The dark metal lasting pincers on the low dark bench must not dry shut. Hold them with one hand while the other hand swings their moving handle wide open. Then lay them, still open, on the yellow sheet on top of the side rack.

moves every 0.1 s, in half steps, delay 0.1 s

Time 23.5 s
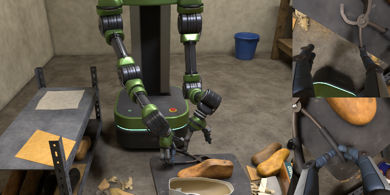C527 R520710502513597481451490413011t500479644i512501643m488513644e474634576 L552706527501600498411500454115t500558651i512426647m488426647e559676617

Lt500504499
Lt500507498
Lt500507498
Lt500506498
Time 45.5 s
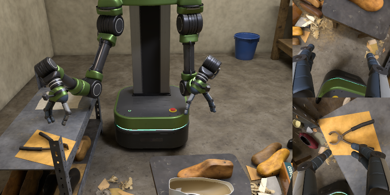C527 R397660516489595469408501538049t500467645i512533647m488533647e418661600 L559674555502594466405492471126t500575646i512426647m488426647e559682641

hold
hold
hold
hold
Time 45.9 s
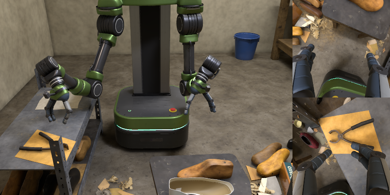C527 R398660517489594469408502538049t500467645i512533647m488533647e418662601 L559675555502594466405492471126t500575646i512426647m488426647e559682641

hold
hold
hold
hold
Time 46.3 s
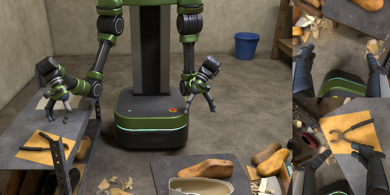C527 R398660517489594469408502538049t500467645i512533647m488533647e418662601 L559674555502594466405492471126t500575646i512426647m488426647e559682641

done
